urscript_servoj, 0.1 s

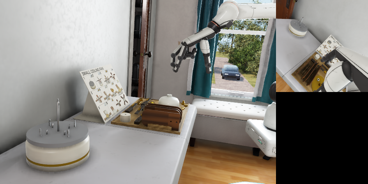R joints -10 -18 113 -25 57 -3, 528 71 293, 0 -3 -100, 100 1 0, 130, tips 22 -10 177, 34 139 180, 9 143 178, -14 57 93, -30 55 85. Torso joints 350. Base. Camera 665 1215 432, 9 -97 -23, -99 -10 5
servoj([-0.1671, -0.3207, 1.9708, -0.4288, 1.0011, -0.0508])
rq_move(12)
set_thumb([0.022, -0.010, 0.177])
set_index([0.034, 0.139, 0.180])
set_middle([0.009, 0.143, 0.178])
set_ring([-0.014, 0.057, 0.093])
set_little([-0.030, 0.055, 0.085])
set_torso([0.350])
set_base([0.000, 0.000, 0.0000])

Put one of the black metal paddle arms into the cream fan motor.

servoj([-0.1607, -0.3146, 1.9617, -0.4998, 1.0130, -0.0804])
rq_move(41)
set_thumb([0.022, 0.001, 0.177])
set_index([0.034, 0.135, 0.178])
set_middle([0.009, 0.131, 0.178])
set_little([-0.030, 0.056, 0.084])
